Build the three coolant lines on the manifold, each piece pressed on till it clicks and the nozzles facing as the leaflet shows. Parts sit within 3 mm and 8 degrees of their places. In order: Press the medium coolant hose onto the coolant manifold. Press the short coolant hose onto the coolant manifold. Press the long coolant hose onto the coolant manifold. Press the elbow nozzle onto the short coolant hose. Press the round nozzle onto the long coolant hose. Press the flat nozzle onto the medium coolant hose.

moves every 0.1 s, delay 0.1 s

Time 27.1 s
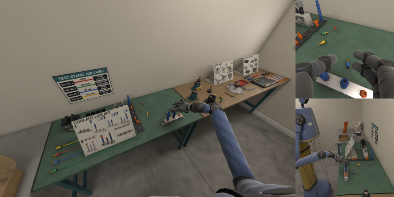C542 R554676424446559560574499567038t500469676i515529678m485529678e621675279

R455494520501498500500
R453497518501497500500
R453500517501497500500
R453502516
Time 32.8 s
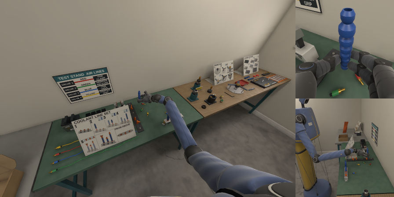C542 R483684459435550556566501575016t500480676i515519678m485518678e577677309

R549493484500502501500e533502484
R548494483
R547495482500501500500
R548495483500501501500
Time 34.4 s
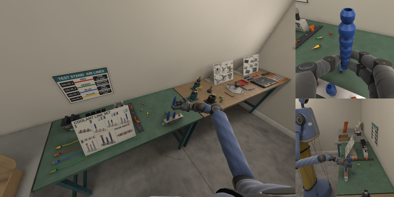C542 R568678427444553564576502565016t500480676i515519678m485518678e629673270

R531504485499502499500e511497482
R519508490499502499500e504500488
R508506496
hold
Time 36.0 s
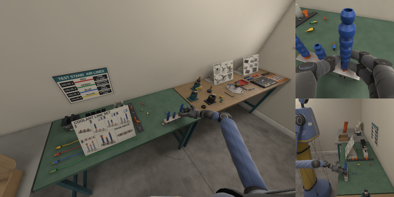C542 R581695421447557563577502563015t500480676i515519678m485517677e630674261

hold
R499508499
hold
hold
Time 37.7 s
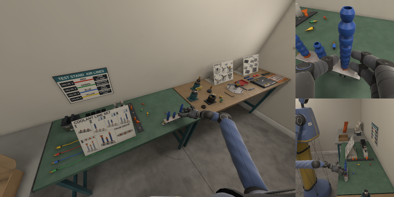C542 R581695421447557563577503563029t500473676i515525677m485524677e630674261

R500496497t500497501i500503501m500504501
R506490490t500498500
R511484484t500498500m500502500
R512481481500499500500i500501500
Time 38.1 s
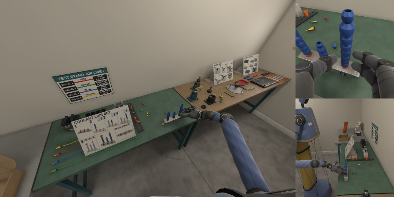C542 R584692417447557563578502563035t500471676i515528678m485528678e633673257

R509481480500497499500
R504478481501494497500
R497477481502490495500
R490477482503487494500
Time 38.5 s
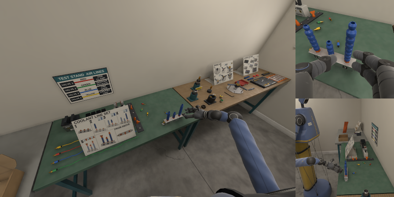C542 R586683409445559559572498569036t500470676i515528678m485528678e640668255

R486478484504485492500e532472509
R482481487504484491500e536467513
R480485490504484491500e525473518
R478488493504484490500e521473522
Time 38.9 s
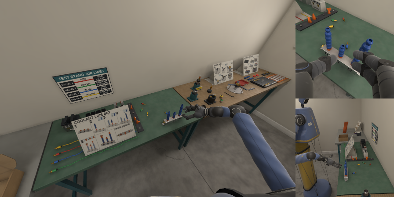C542 R579675403441563550553484583036t500470676i515528678m485528678e652656260

R477489495504485490500e525468524
R476491496504485490500e519473525
R476493497504485490500e511479527
R476493498504485490500e513473529
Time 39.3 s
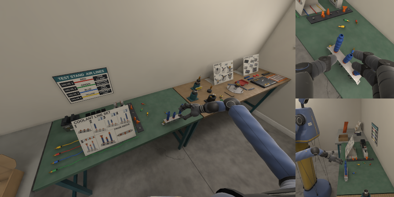C542 R569672401441570541530472591036t500470676i515528678m485528678e660645271

R476494498504485491500e509476530
R476494499504485491500e506478531
R475495499504484491500e504477533
R476494500504484491500e502477534
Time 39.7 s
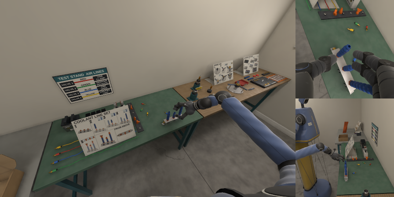C542 R558671401444576532504463593036t500470676i515528678m485528678e663634285

R475495500504485492500e499479533
R475496500503485492500e493487533
R475496500503484492500e486494534
R475497500503484492500e488488534
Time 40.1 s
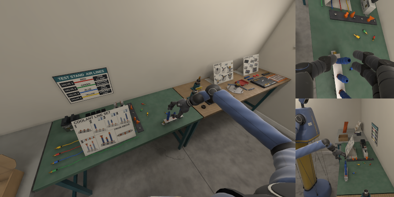C542 R548670401447581524477459588036t500470676i515528678m485528678e659628301

R475496500503484493500e489484534
R475496501503484493500e489481535
R474498501503484493500e489477536
R474498501502483493500e488474537
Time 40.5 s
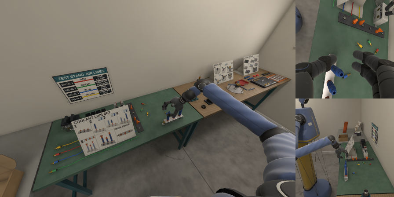C542 R537669402452586516451459577036t500470676i515528678m485528678e654620316

R474498501502483494500e486473536
R474498501502483494500e485472535
R474499501502483494500e482471536
R474500501502483494500e480471535
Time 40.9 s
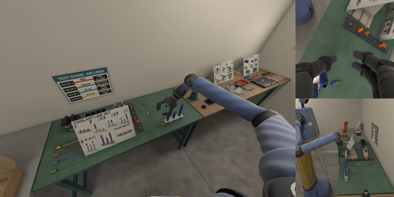C542 R526670402458590506429462560036t500470676i515528678m485528678e647607333

R473501501502483494500e477470535
R473502502501483494500e474470535
R472502501501482494500e472469534
R473503502501483494500e469468533
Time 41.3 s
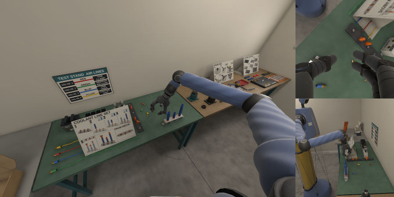C542 R514671403465594498413469537036t500470676i515528678m485528678e636594348

R473504502501483494500e466467532
R472506501501483494500e461467532
R472507502501483494500e457466531
R472509502500483494500e452466530
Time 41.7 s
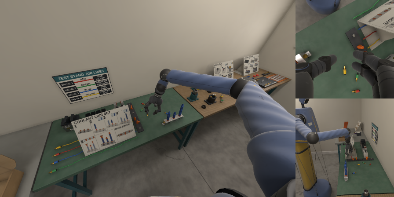C542 R503675404476597491403477513036t500470676i515528678m485528678e619579363

R471511503500483493500e445466529
R471513503500483492500e439467527
R471514503500483492500e436473523
R471516503499484492500e431476519
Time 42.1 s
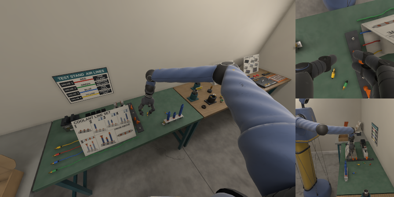C542 R491681406490598485402488487036t500470676i515528678m485528678e593564374

R472517503499484492500e429485516
R471521503499484492500e430501510
R473525502498486493500e434512506
R481526500499490496500e453515503
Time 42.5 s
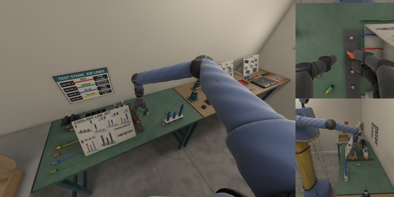C542 R479692408506598481407499464036t500470676i515528678m485528678e563563379

R489523498500495498500e473516500
R496512498e488510499
R499503498
hold
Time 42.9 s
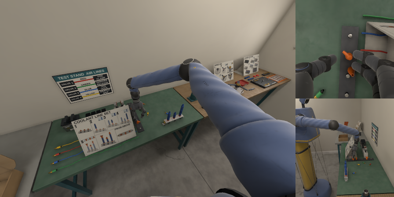C542 R477698407508598481408500460036t500470676i515528678m485528678e557566379

hold
R495509499
R492518499
R492520497
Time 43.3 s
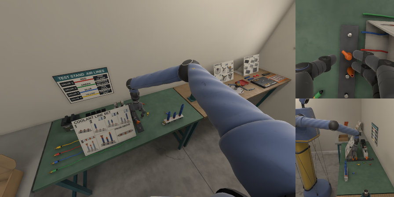C542 R475702408508598481408500460036t500470676i515528678m485528678e554569379

R493518497501499500500t500504500i500496500m500496500
R495517497i500495500m500495500
R496514498t500504500i500495500m500495500
R497508498t500501500i500498500m500499500
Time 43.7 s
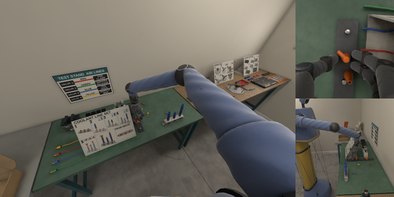C542 R473710407509598481409500459028t500474676i515524678m485524678e551575378

Rt500505499i500496499m500496499
Rt500501500i500499500m500499500
Rt500504499i500496499m500496499
Rt500503501i500496501m500496501
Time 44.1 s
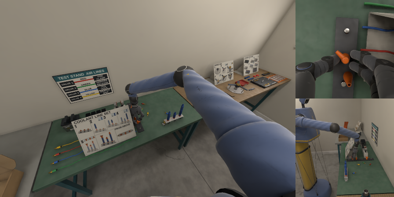C542 R473711407509598481409500459023t500476676i515522678m485522678e551575378

Ri500496500
Rt500503501i500496501m500496501
Rt500505500i500495500m500494500
R500499498t500505500i500495500m500494500
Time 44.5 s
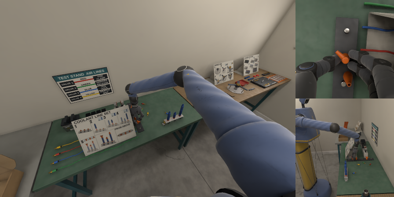C542 R473711407508598481409500459013t500481677i515517679m485517679e551575378

Rt500505500i500494500m500494500
Rt500501499i500499499m500498499
Rt500505498i500496498m500496498
Rt500509496i500494497m500493497
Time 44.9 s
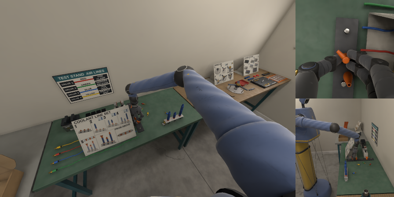C542 R473711407508598481409500459010t500482677i515514678m485514679e551575378

R499499499t500512495i500492497m500491496
hold
Ri500492497
Rt500507497i500495498m500493497
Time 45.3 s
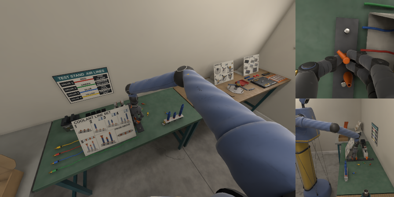C542 R473711407508598481409500459007t500484676i515514678m485514678e551575378

hold
R500497499
R502487500500501501500
R505476501499503502500
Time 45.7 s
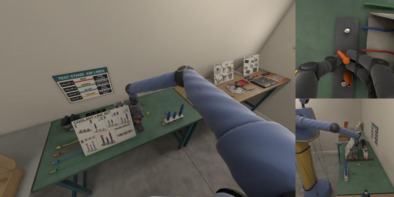C542 R474709407508598481408500460007t500484676i515514678m485514678e553574378

R515472504497507505500e529487502
R524474507495510507500e543492499
R535475510495512508500t500509497i500494498m500492497e553496498
R541477510495512507500i500493498m500491497
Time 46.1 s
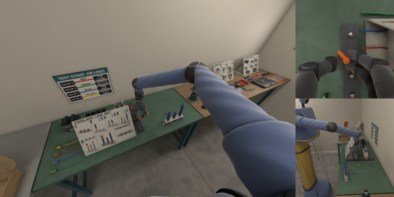C542 R484698410496597476404489473007t500484676i515514678m485514678e572569378

R543476509497511504500t500510496i500492497
R543476507499510501500
R544476505501509499500m500491496
R544476504502508498500e540485489
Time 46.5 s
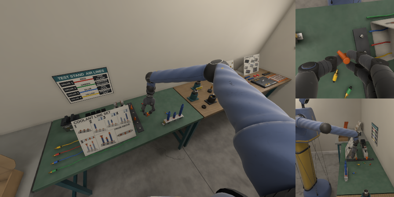C542 R503687414489596476402486488007t500484676i515513678m485514678e594564373

R545477504502508498500t500507497i500495498m500493497e538483488
R545478504502508497500
R546479503502508497500
R546479503502508497500
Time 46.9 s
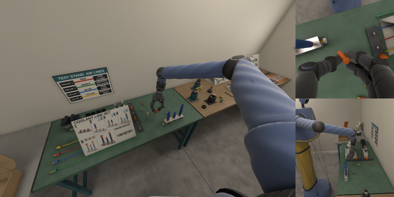C542 R523678416489598482401489500007t500484676i515513678m485514678e613557367

R547481504502509497500e534490484
R546484502501510497500e531490484
R547486502500512497500e529489484
R548489502499513497500e524483485
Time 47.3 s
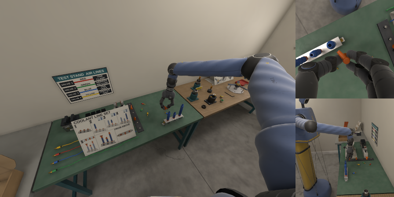C542 R544672418490598485402493516007t500484676i515513678m485514678e628553359

R548494501498514498500e522486485
R545497500498513498500
R534502500498510498500
R521508499498507498500
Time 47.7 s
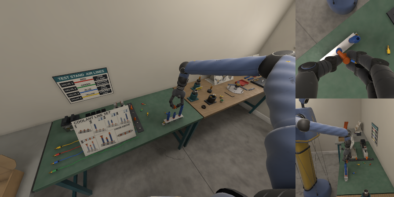C542 R564671419489598484406495535007t500484676i515513678m485514678e637549353

R509506499
hold
hold
hold
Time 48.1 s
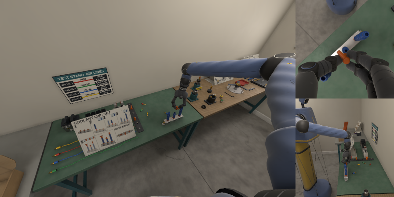C542 R566673419490598484407497538007t500484676i515513678m485514678e638550352

hold
hold
R497507495501500500500
R494515491502500501500
